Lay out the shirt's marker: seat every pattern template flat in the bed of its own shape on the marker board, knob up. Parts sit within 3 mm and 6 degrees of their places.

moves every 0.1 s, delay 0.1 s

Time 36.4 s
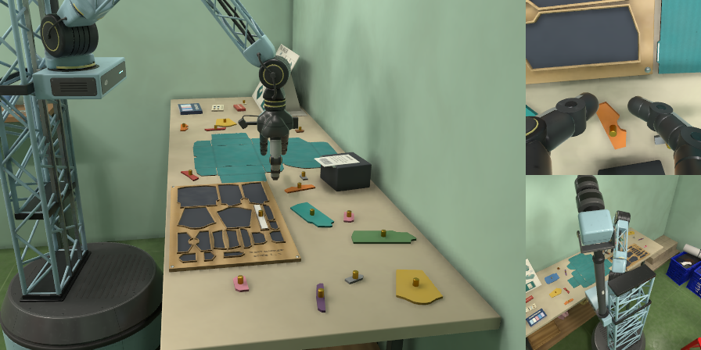C521 R513628614500600500498500600030t500472676i530623658m500526678r470624658e436473627

R513499566r500502498
R513499566
R512500566
R513500566
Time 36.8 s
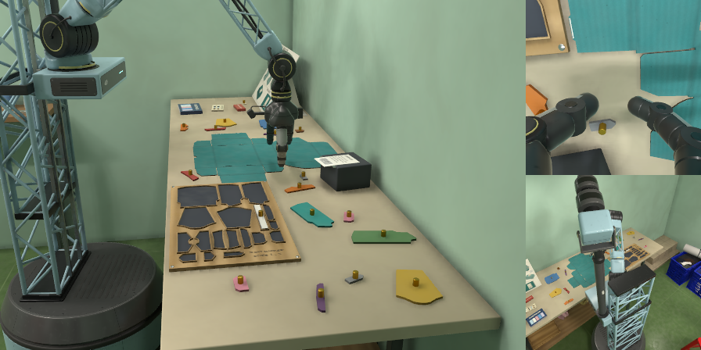C521 R518628641500600500498500600030t500472676i530623658m500526678r470623659e443471642

R513500566
R513499567
R513499567
R513499566
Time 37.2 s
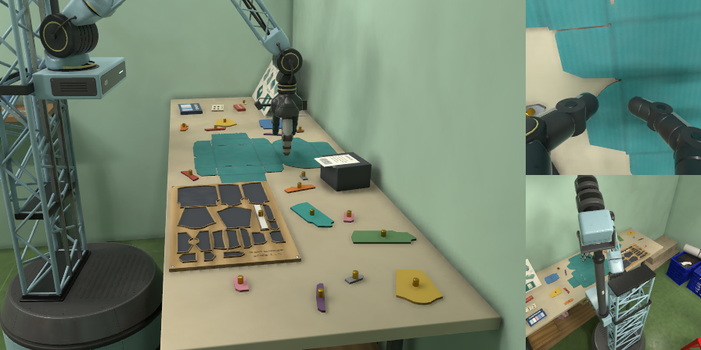C521 R523628669500600500498500600030t500472676i530623658m500526678r470623659e449471658

R513500566e512505542
R513500566
R513500567
R512500566
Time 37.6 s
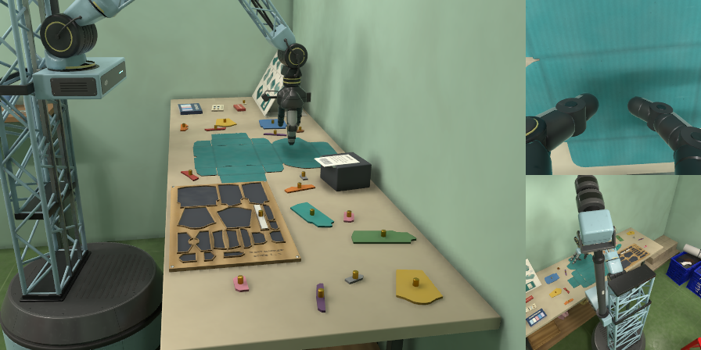C521 R528628693500600500498500600030t500472676i530623658m500526678r470623659e452473671

R513499566
R513499566
R513500566
R513501566
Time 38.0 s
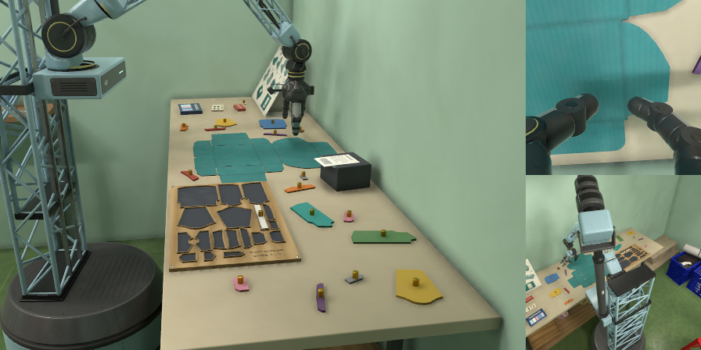C521 R533627720500600500498500600030t500472676i530623658m500526678r470623659e456478687

R513501565
R511502560
R510504552
R508506539
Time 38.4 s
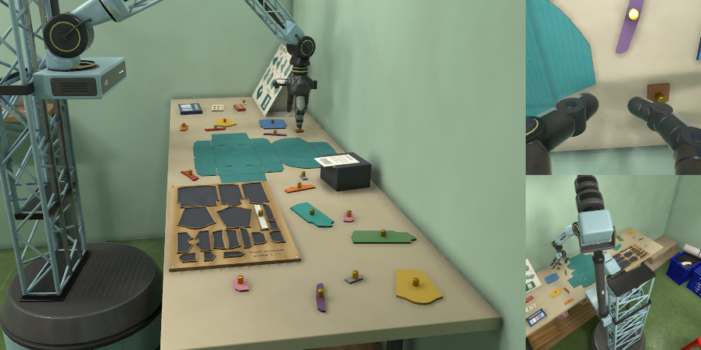C521 R538628749500600500498500600030t500472676i530623658m500526678r470623659e459488706

R506506528
R503505515
R501503508
R500502502
